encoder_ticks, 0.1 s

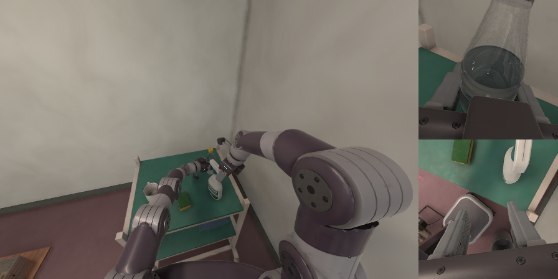R joints -12 11 -6 117 18 46 132, 418 -62 1131, 16 26 -95, 75 -65 -5, 54. L joints -4 89 9 32 -73 -52 48, 726 -24 895, 57 -79 -22, -81 -58 -1, 65. Torso joints 727. Camera 30 0 1617, 80 0 -60, 0 -100 0
1911,2175,1983,3379,2249,2575,3555,54,2004,3063,2148,2418,1219,1456,2589,65,727

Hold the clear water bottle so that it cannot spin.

1911,2175,1983,3379,2249,2575,3555,54,2004,3057,2153,2420,1223,1455,2581,61,727
